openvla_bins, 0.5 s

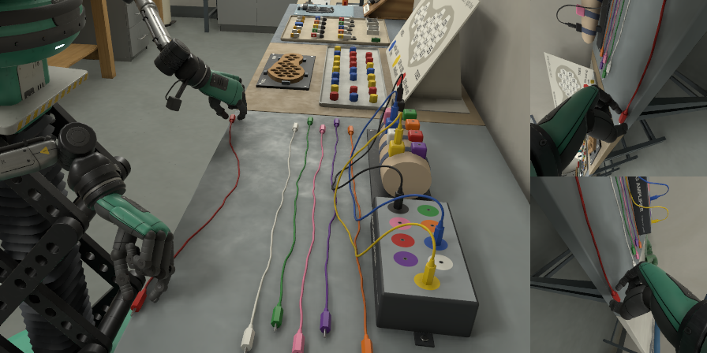R -172 160 719, -5 99 -10, 100 5 -6, 11, tips 15 29 124, 15 65 125, 7 43 71, -10 41 62, -21 39 57. L -80 -149 1265, 9 43 90, -99 -9 15, 10, tips 15 -30 124, 15 -65 125, 6 -43 71, -10 -42 62, -22 -40 56. Base. Camera 508, 1 -87 -49

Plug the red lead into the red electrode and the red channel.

127 129 129 92 158 104 27 128 128 128 128 126 128 128 128 129 128 128 130 128 128 128 127 131 127 153 139 84 25 128 128 128 129 130 128 128 128 129 128 128 129 127 128 130 128 128 128
